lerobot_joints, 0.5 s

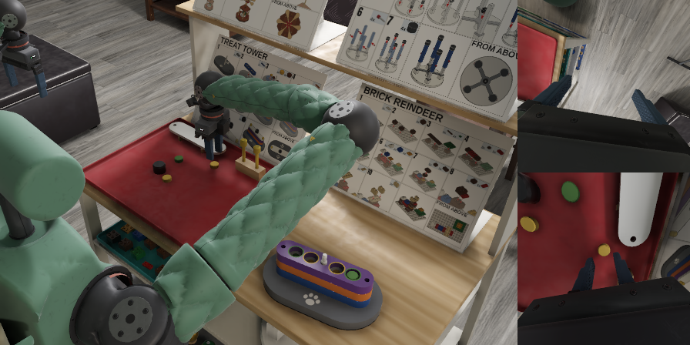R joints 114 20 -110 101 -69 76 -17, 721 68 61, -1 -1 -100, 100 3 -1, 35. L joints 122 87 -92 119 107 -115 36, 517 553 226, 0 0 -100, 0 100 0, 110. Torso joints 453. Camera -339 -710 989, 68 41 -61, 52 -86 1
{"right_j1.pos": 114.5, "right_j2.pos": 20.0, "right_j3.pos": -110.0, "right_j4.pos": 101.0, "right_j5.pos": -69.0, "right_j6.pos": 75.9, "right_j7.pos": -17.2, "right_grip.pos": 31, "left_j1.pos": 122.5, "left_j2.pos": 87.0, "left_j3.pos": -92.0, "left_j4.pos": 119.2, "left_j5.pos": 107.0, "left_j6.pos": -115.3, "left_j7.pos": 35.9, "left_grip.pos": 100, "t1.pos": 453.4}

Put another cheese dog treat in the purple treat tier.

{"right_j1.pos": 113.7, "right_j2.pos": 19.6, "right_j3.pos": -110.2, "right_j4.pos": 100.9, "right_j5.pos": -69.9, "right_j6.pos": 75.2, "right_j7.pos": -16.9, "right_grip.pos": 31, "left_j1.pos": 122.4, "left_j2.pos": 87.0, "left_j3.pos": -92.0, "left_j4.pos": 119.1, "left_j5.pos": 107.0, "left_j6.pos": -115.3, "left_j7.pos": 35.9, "left_grip.pos": 100, "t1.pos": 453.4}
